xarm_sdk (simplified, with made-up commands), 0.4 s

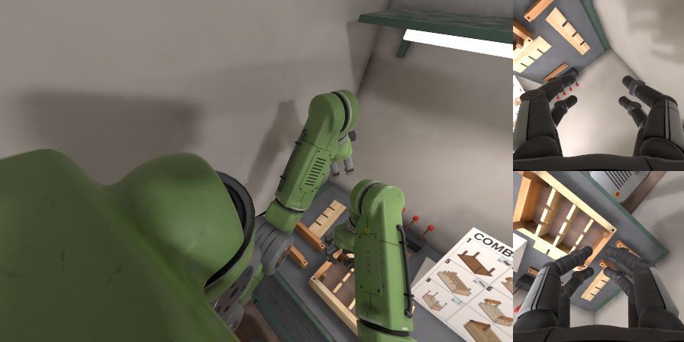R 418 147 229, 1 0 -100, -69 72 0, 15, tips 19 -15 147, 18 15 147, -18 15 146, -18 -15 146. L 543 329 403, 55 15 -82, 36 84 40, 69, tips 18 42 146, 18 -43 146, -18 -42 147, -18 42 147. Base. Head 56 44. Camera 79 70 807, 40 60 -69, 83 -56 0
right.set_servo_cartesian([418.3, 147.0, 228.7, -179.7, 0.4, -136.0])
right.set_gripper_position(98)
right.move_thumb(18.7, -15.4, 146.9)
right.move_index(18.4, 15.1, 146.8)
right.move_middle(-18.4, 15.2, 146.4)
right.move_ring(-18.4, -15.3, 146.4)
left.set_servo_cartesian([543.0, 328.7, 403.3, 154.3, 24.2, 145.6])
left.set_gripper_position(465)
left.move_thumb(18.4, 42.3, 146.3)
left.move_index(18.4, -42.6, 146.5)
left.move_middle(-18.4, -42.3, 146.7)
left.move_ring(-18.4, 41.9, 146.9)
base.move(0.0, 0.0, 0.0)
head.move(56.2, 43.9)

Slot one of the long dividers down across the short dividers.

right.set_servo_cartesian([418.1, 147.5, 228.8, -179.8, 0.4, -136.0])
right.set_gripper_position(97)
right.move_index(18.4, 15.7, 146.3)
right.move_middle(-18.4, 14.8, 146.5)
right.move_ring(-18.4, -15.4, 146.4)
left.set_servo_cartesian([542.8, 329.3, 403.3, 154.3, 24.2, 145.7])
left.set_gripper_position(462)
left.move_thumb(18.4, 42.2, 147.1)
left.move_index(18.4, -42.2, 146.4)
left.move_middle(-18.4, -42.8, 146.9)
left.move_ring(-18.4, 42.6, 147.2)
base.move(1.8, -8.2, 4.4)
